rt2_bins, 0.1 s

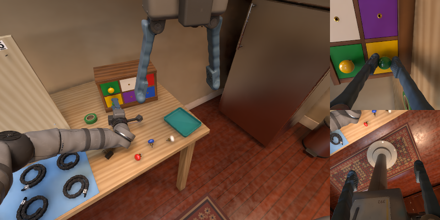R 327 -94 1255, 0 0 -100, 5 -100 0, 124. L 758 98 870, 98 15 -12, -15 22 -96, 26. Camera 100 -18 1430, 70 -16 -70, -22 -98 0

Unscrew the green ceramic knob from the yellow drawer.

0 128 128 128 128 128 128 0 128 128 128 128 128 128 216
